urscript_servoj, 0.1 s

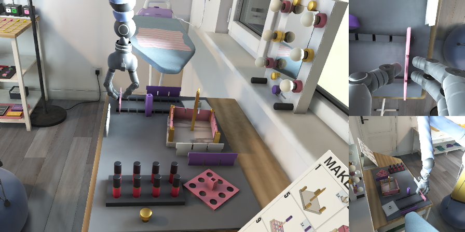R joints -22 120 -7 124 -49 9 -5, 498 -574 820, -3 3 -100, -71 70 4, 18, tips 0 -21 177, 15 19 178, -15 19 178. Torso joints 609. Base. Camera -219 -1343 1337, 71 49 -50, 61 -78 11
servoj([-0.3893, 2.0916, -0.1235, 2.1660, -0.8633, 0.1516, -0.0788])
rq_move(226)
set_thumb([0.000, -0.021, 0.177])
set_index([0.015, 0.019, 0.178])
set_middle([-0.015, 0.019, 0.178])
set_torso([0.609])
set_base([0.000, 0.000, 0.0000])

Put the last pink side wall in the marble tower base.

servoj([-0.4017, 2.0853, -0.1203, 2.1659, -0.8585, 0.1379, -0.0797])
rq_move(225)
set_index([0.015, 0.020, 0.178])
set_base([0.000, 0.000, -0.0002])
